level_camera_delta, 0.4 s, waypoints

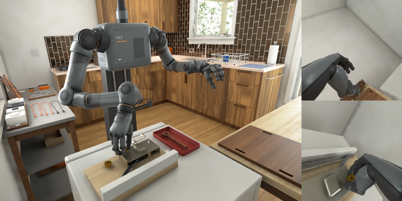R -113 401 593, 2 100 -1, -36 -1 -93, 24, tips 17 26 124, 25 65 125, 6 67 125, -14 43 57. L 312 228 873, 15 65 -74, -13 76 64, 48, tips 17 -15 124, 26 -79 125, 6 -79 125, -13 -40 66. Camera 482, -1 33 94, 100 4 0

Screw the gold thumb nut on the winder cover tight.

R499497502499397501513t500494500i501507500m500508500r500498506 L499499500500500500500t500500500i500500500m500500500r500500500
